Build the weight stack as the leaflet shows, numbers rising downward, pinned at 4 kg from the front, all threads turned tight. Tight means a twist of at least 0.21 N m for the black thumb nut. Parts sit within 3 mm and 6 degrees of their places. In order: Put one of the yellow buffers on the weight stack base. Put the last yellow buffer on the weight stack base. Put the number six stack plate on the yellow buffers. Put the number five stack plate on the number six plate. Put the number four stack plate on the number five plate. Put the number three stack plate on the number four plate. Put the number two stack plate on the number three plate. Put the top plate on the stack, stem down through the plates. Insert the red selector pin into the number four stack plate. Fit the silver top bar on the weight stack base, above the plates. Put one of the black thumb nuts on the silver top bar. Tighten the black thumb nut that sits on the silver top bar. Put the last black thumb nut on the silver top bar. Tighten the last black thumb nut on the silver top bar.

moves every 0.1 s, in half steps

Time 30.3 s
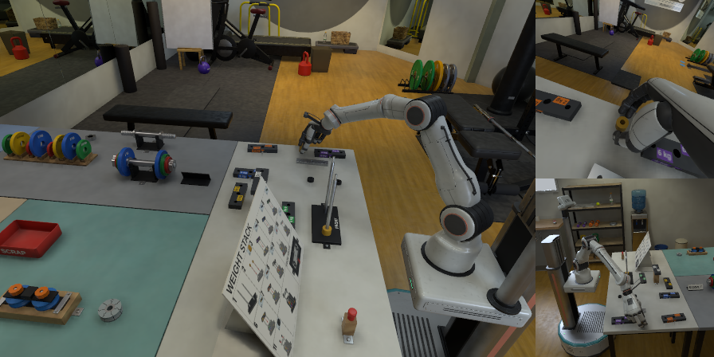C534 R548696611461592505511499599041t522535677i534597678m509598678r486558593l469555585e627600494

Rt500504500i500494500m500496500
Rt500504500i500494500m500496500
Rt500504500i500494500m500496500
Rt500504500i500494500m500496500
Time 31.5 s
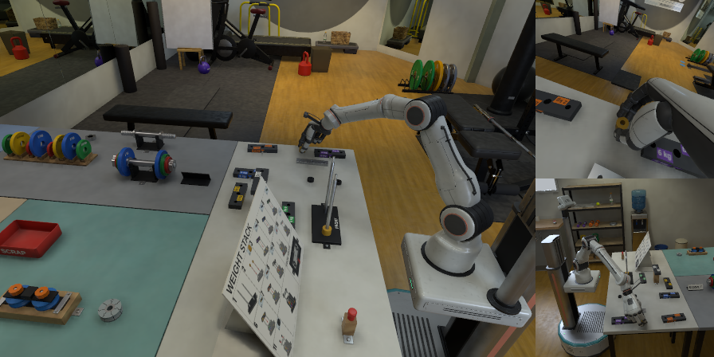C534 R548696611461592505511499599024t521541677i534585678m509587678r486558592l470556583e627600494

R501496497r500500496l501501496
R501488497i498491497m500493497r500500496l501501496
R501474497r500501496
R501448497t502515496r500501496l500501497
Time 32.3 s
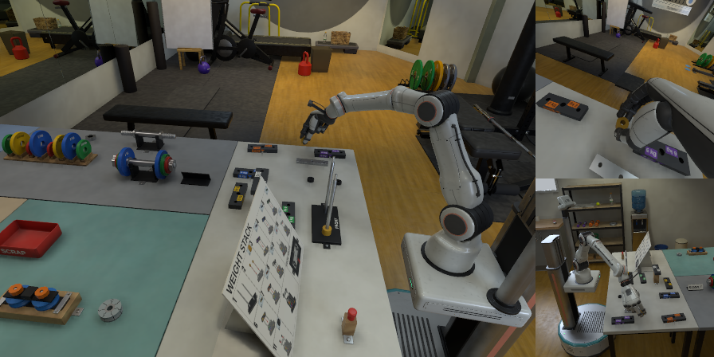C534 R549679604461592501502499600023t520542676i533585678m509587678r486559582l469558574e632593486

R510440409499466498500
R511448406498464501500m499493498r499502499l500501499
R510450404498464501500
R510452404498464501500
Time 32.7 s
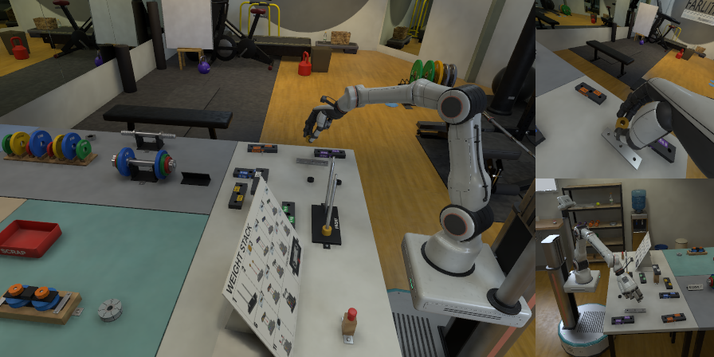C534 R551668586462592493480499598023t521542677i533585678m509587678r486560580l469559573e641584472

R509452403497462502500
R509450403497460502500
R507450404497460502500
R507454404496462500500
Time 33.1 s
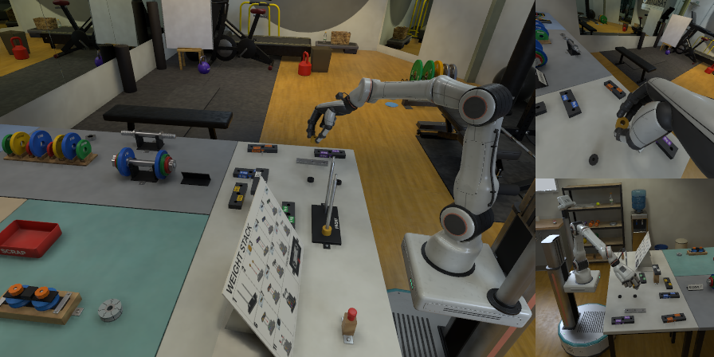C534 R553656562466592483451498587023t521542677i533585678m509587678r485561580l468560572e649580460

R508454401496462500500
R508452401497462502500
R509454403497462502500
R510454404496462500500
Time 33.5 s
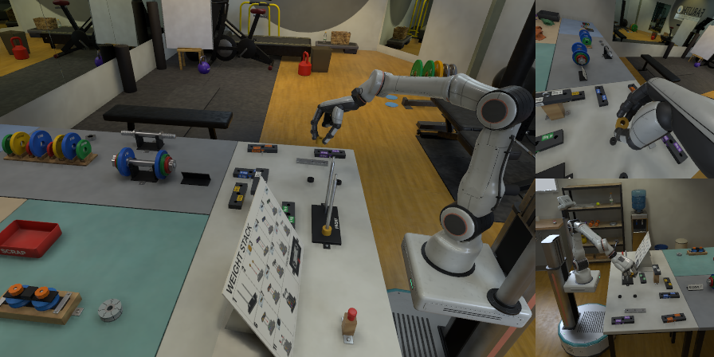C534 R555646540471592474429497570023t521542677i533585678m509587678r485561580l468560572e655578450

R509454403496462500500
R509452403497462499500
R508452405497462499500
R508448405496464498500
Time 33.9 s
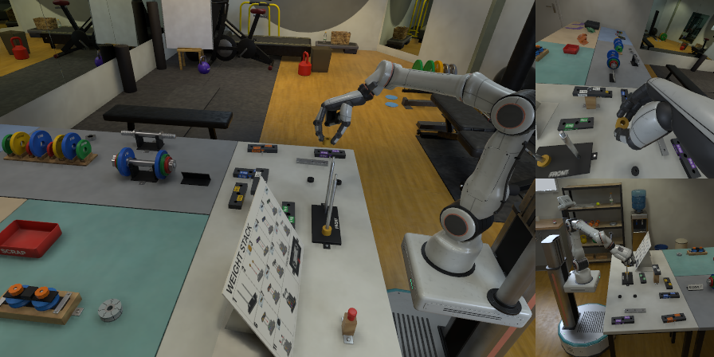C534 R558636519479592467412497548023t521542677i533585678m509587678r485561580l468560572e660578443

R507450406496464498500
R506454409496466498500
R505464419496470498500
R504486442499478498500
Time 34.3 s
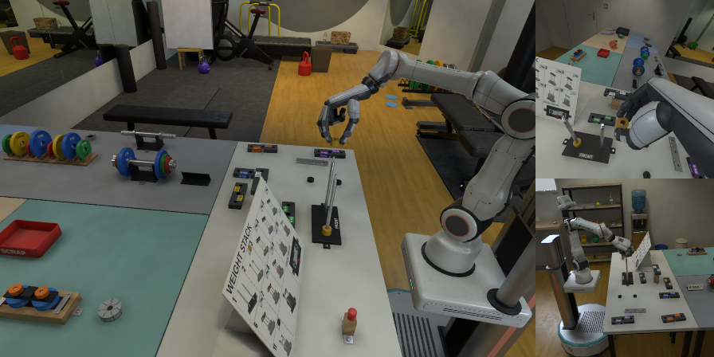C534 R560626499489592463403499525023t521542677i533585678m509587678r485561580l468560572e664578438

R503506468497488499500
R502510487
R501504497497498499500
hold
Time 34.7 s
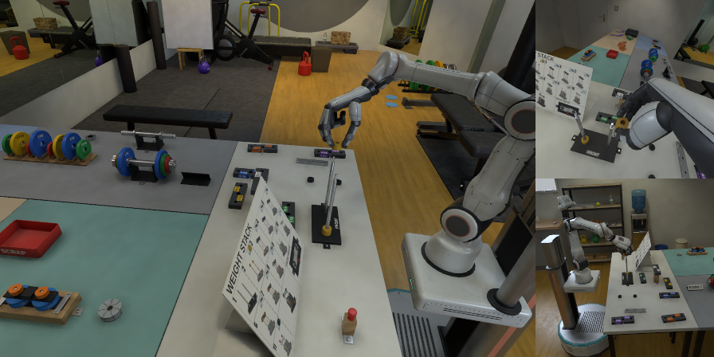C534 R560627495491592462402499520023t521542677i533585678m509587678r485561580l468560572e664578438

hold
R500500500
hold
R499500498
hold
R502500499
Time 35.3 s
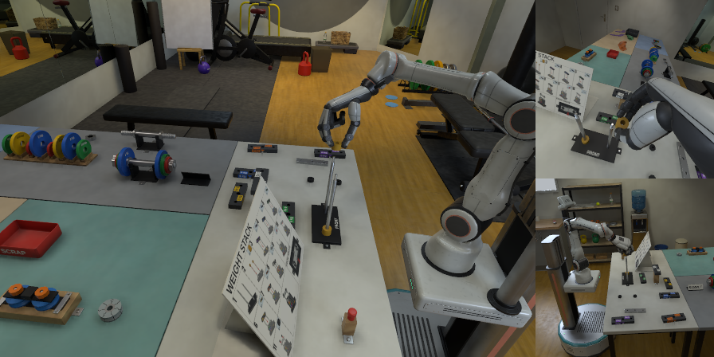C534 R560627495492592462402499520023t521542677i533585678m509587678r485561580l468560572e664578438

hold
hold
R497500490
R495502482503500501500
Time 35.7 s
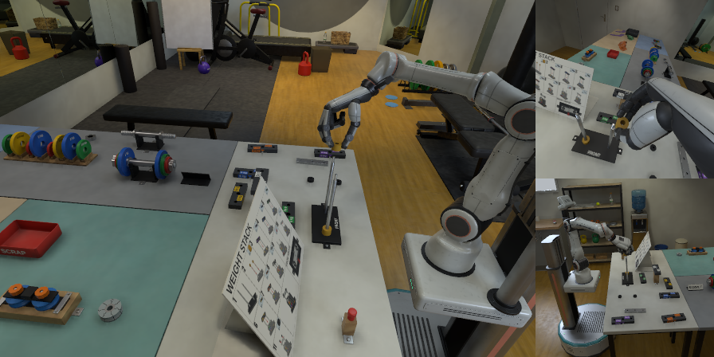C534 R560628494492592461402499520023t521542677i533585678m509587678r485561580l468560572e664578438

R493502476505500501500
R493502476504500502500
R494506481
R496506489501500502500
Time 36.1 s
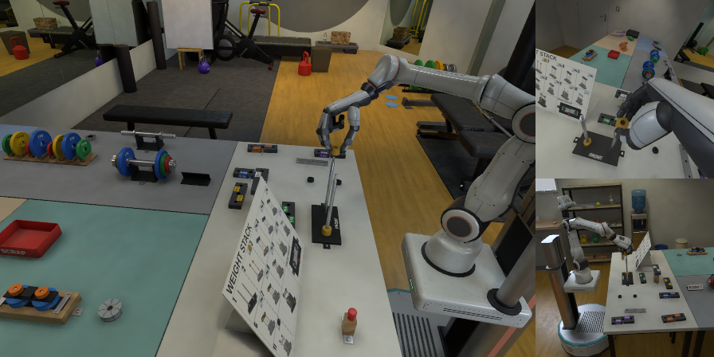C534 R558629489491593464402498519023t521542677i533585678m509587678r485561580l468560572e667579435

R499506494
R500506496
R502512499
R502518499
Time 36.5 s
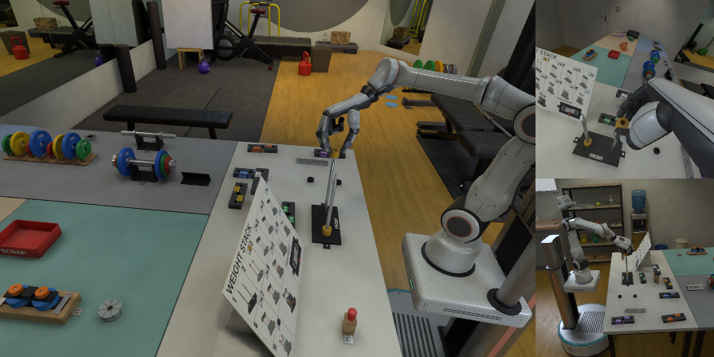C534 R558631488490593464402497519023t521542677i533585678m509587678r485561580l468560572e668579435

R500524500
R500526500
R501524502
R503522501
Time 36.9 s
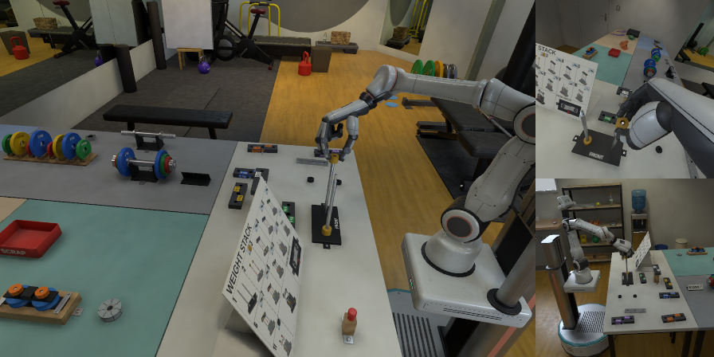C534 R558636488490593464402497519023t521542677i533585678m509587678r485561580l468560572e668579435

R502512499
R500504500
hold
R500498500502500499500
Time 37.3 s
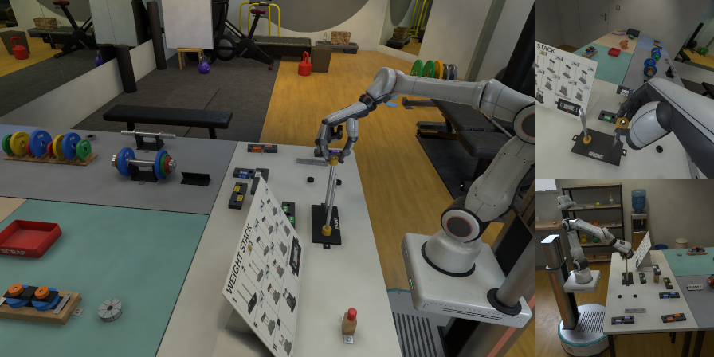C534 R558638489490593464402497519023t521542677i533585678m509587678r485561580l468560572e668579435

R502498499
hold
hold
Rt501515496r500501499
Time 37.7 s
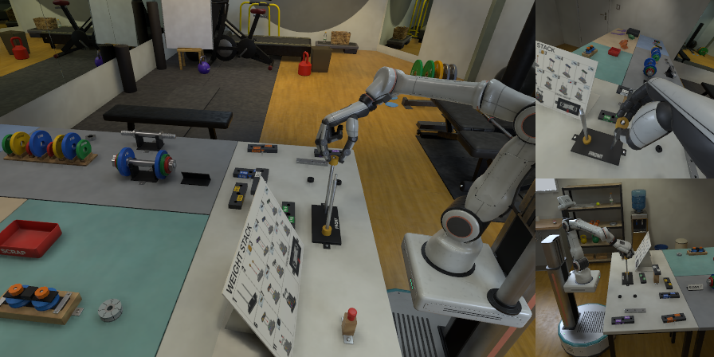C534 R558638488491593465402497519023t521542677i533585678m509587678r485561580l468560572e668579435

R500506500
R500520500
R500542500
R500568500
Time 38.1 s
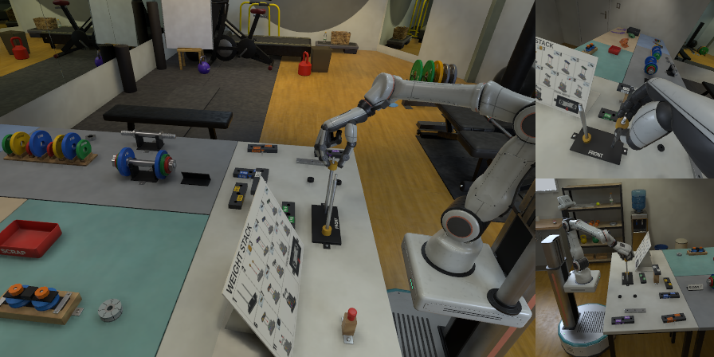C534 R558645488491593465402498519023t520542676i533585678m509587678r486561579l468560572e668579435

R502586499
R502594499
R503594501
R503598501
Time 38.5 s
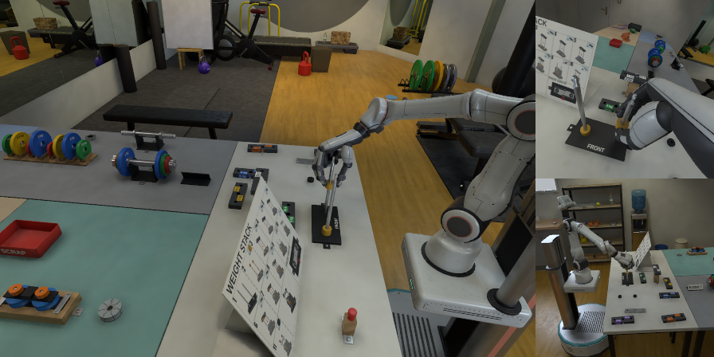C534 R558666488491593464402498519023t520542676i533585678m509587678r486561579l468560572e665578438

R502596499
R502596499
R502586499
R502570499
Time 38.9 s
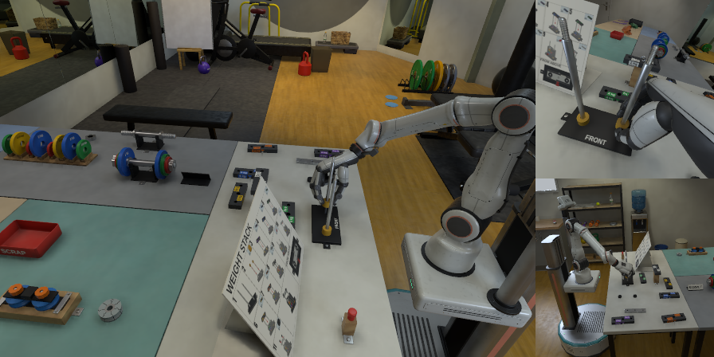C534 R558685488491593464402498519023t520542676i533585678m509587678r486561579l468560572e660578444

R502552499
R502534499t503515496m500493497
R502518499501500502500
R502508499
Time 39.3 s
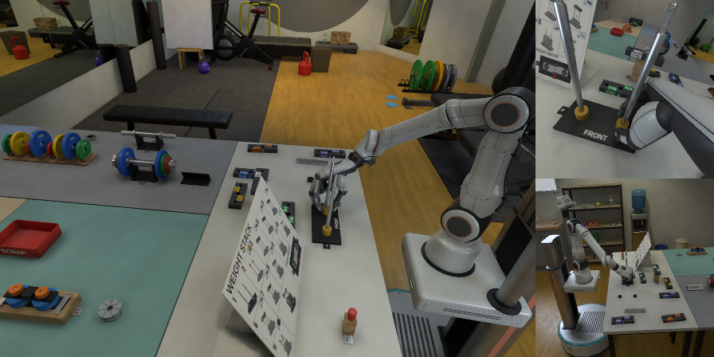C534 R558692488490593464402497519023t520542676i533585678m509587678r486561579l468560572e656578447

hold
hold
Rt502511498i499493498m500494498
Rt501504499i500498499m500498499
Rt500499500i500501500m500501500
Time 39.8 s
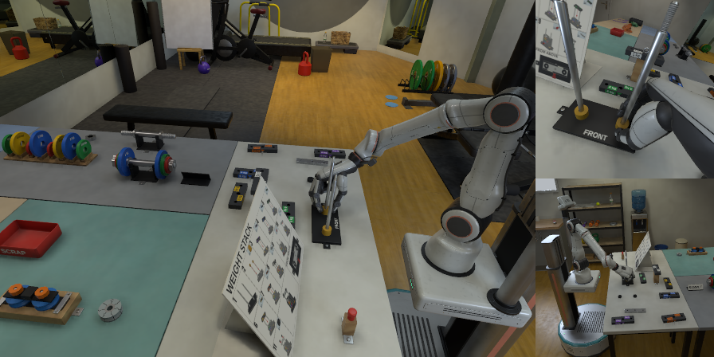C534 R558692489490593465402497519024t520542677i534586678m509588678r486561579l468560572e656578447

Rt500499500i500501500m500501500
Rt500498500i500502500m500502500
Rt500498500i500502500m500502500
Rt500495500i500507500m500507500r500499502l500499502
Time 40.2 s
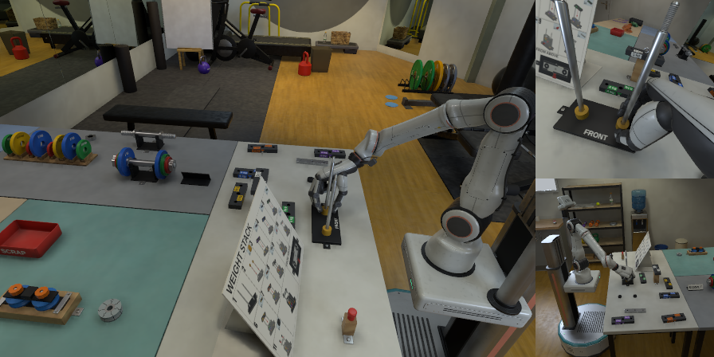C534 R558692488490593465402497519029t520539677i534588678m509591678r486561579l468560572e656578447

Rt501490500i500513500m500511499l500500504
Ri500513500m500510500r500497508l501498505
Rt501496500i500508500m500506500r500498505l502497508
Rr500498509l501498505
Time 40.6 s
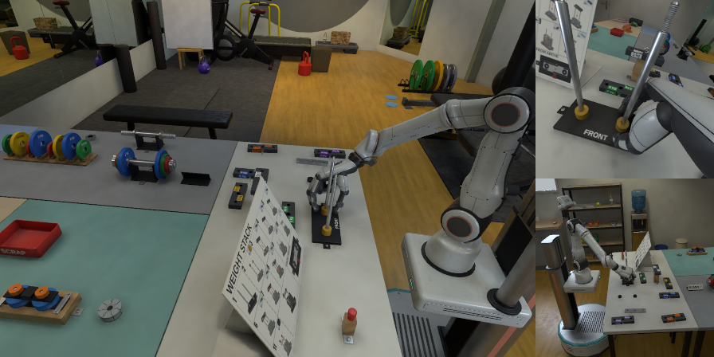C534 R558692488490593465402497519050t521531677i534602678m509602678r486558587l469557580e656578447

Rr500499507l500500504
Rr500499506l500500502
Rl501500502
hold
Rl501499501
Rl500499501
R500498500
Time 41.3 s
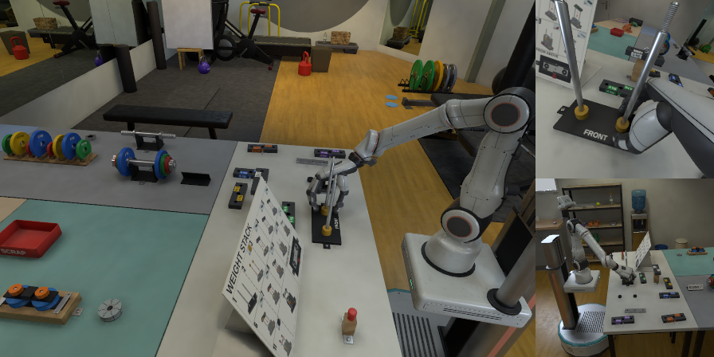C534 R558692488490593465402497519050t521531677i534602678m509602678r486557594l470556584e656578447

R500486500
R501472502l501500501
R503454510
R505444520
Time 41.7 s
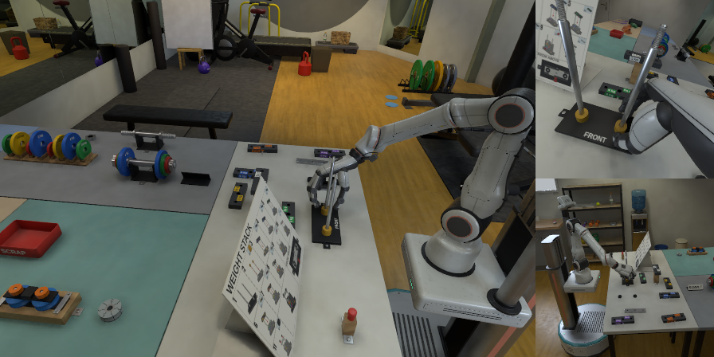C534 R558688489490593465402497519050t521531677i534602678m509602678r486557594l470556584e658578445

R509450543
R514464568
R517472582499504498500
R521474585501510497500
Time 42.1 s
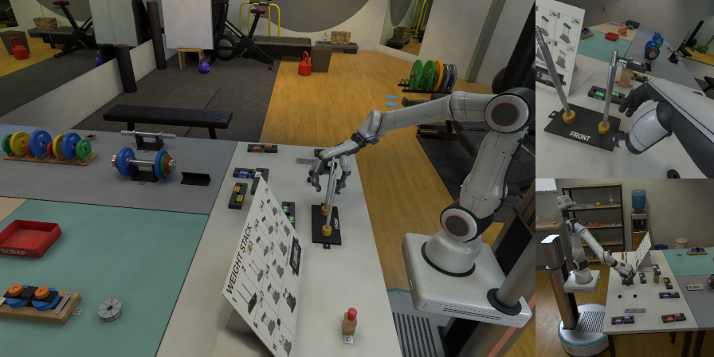C534 R560678502490593465402497521050t521531677i534602678m509602678r486557594l470556585e657578448

R524478583506520494500
R527484576508530493500
R526490566509534492500
R526494561511534491500
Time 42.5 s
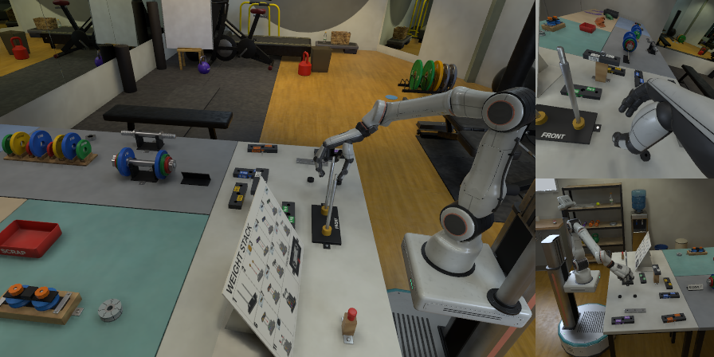C534 R566674520487595471408500540050t521531677i534602678m509602678r486557594l470556585e657578448

R526496557511534491500
R526496557509534492500
R526496561509534492500
R526496561511534491500
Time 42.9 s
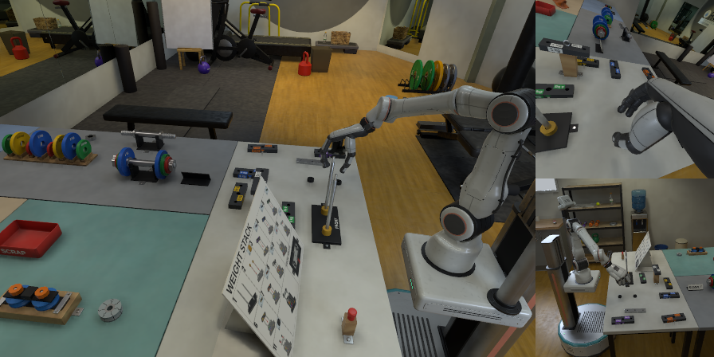C534 R571674534487597480421502562050t521531677i534602678m509602678r486557594l470556585e658578446

R527498563511534491500
R526498566509536492500
R525498568509534492500
R527498572510534490500
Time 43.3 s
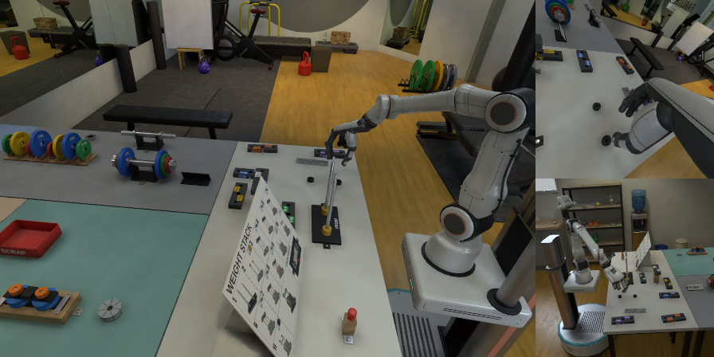C534 R577673549488599488441502580050t521531677i534602678m509602678r486557594l470556585e657578447

R526500570508536491500
R525500571509536492500
R526500573511534491500
R523502572511534491500
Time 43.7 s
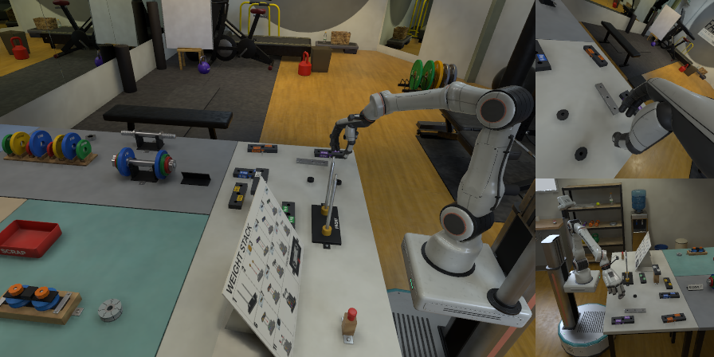C534 R584674565492600496464501593050t521531677i534602678m509602678r486557594l470556585e654578453

R520502571511534491500
R517502571511534491500
R515504570511534491500
R512510569511534491500
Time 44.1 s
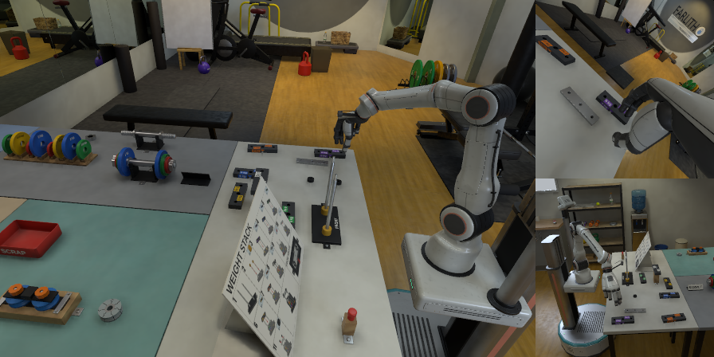C534 R588674581497600503489496599050t521531677i534602678m509602678r486557594l470556585e649580462

R507520565511532491500
R504526555512528493500
R503530533509518495500
R501526513505508497500
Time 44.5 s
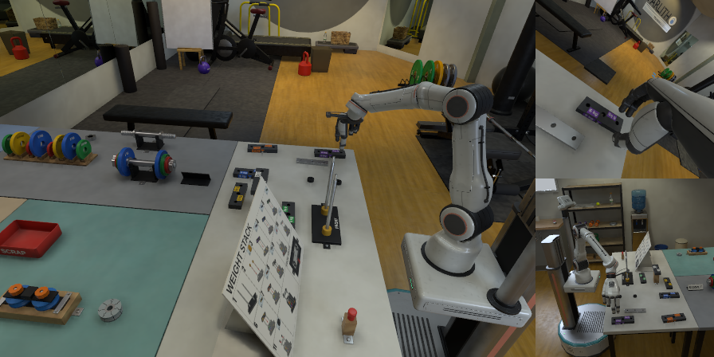C534 R590680594503600509509491599050t521531677i534602678m509602678r486557594l470556585e642584472

R498516501
hold
R501500497502500499500
hold
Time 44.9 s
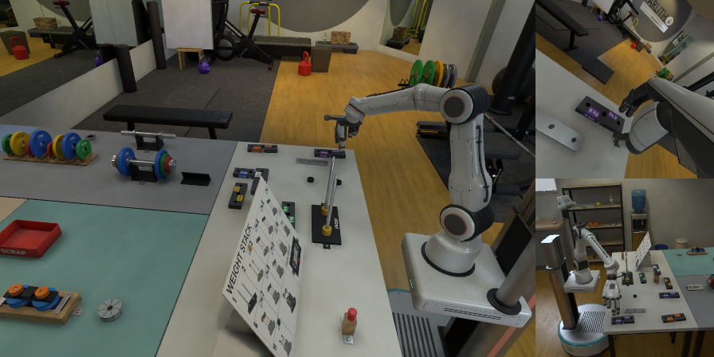C534 R590682594503599510510489599050t521531677i534602678m509602678r486557594l470556585e641584473

hold
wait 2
R501496497
hold
hold
